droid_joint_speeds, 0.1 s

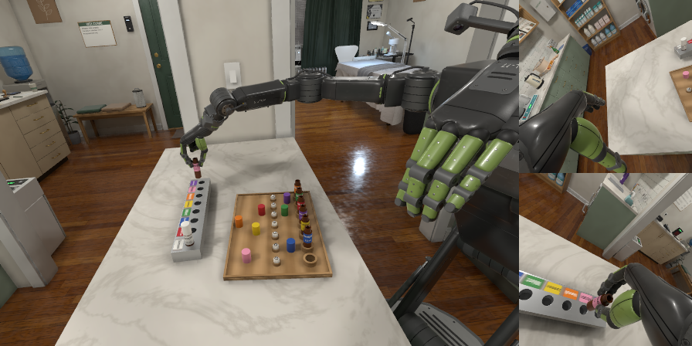R joints 89 56 -90 60 -116 59 -137, 634 -522 136, 4 -2 -100, 84 -54 4, 13, tips 15 32 124, 24 60 125, 6 61 125, -10 43 56, -22 42 51. L joints 113 41 -77 113 82 -97 71, 448 128 335, 0 0 -100, -100 0 0, 96, tips 15 12 123, 21 -106 124, 4 -106 125, -13 -107 122, -28 -104 102. Torso joints 453. Base. Camera 746 290 511, -33 -81 -48, -91 41 -6

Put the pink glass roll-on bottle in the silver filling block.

[-0.21, -0.03, -0.03, -0.10, -0.02, -0.24, 0.05, 1.00, 0.000, 0.000, 0.000, 0.000, 0.000, 0.000, 0.000, 0.000, 0.000, 0.000, 0.000, 0.000, 0.000, 0.000, 0.000, 0.00, 0.00, 0.00, 0.00, 0.00, 0.00, 0.00, 0.00, 0.000, 0.000, 0.000, 0.000, 0.000, 0.000, 0.000, 0.000, 0.000, 0.000, 0.000, 0.000, 0.000, 0.000, 0.000, 0.000, 0.000, 0.000, 0.00]
